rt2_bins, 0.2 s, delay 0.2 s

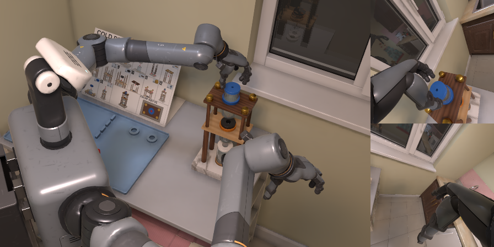R 542 -224 1335, 0 0 -100, 100 0 0, 96, tips 17 -13 122, 29 106 123, 6 107 125, -18 107 121. L 668 280 1220, 0 0 -100, -100 -1 0, 57, tips 16 -8 124, 27 -82 125, 6 -82 125, -13 -42 58. Base. Camera -14 -780 2315, 30 62 -72, 91 -40 3

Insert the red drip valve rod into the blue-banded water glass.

0 128 128 128 128 128 128 0 128 128 128 128 128 128 128 128 128 128 128 128 128 128 128 128 128 128 72 128 128 128 128 128 128 128 128 128 128 129 129 128 128 128
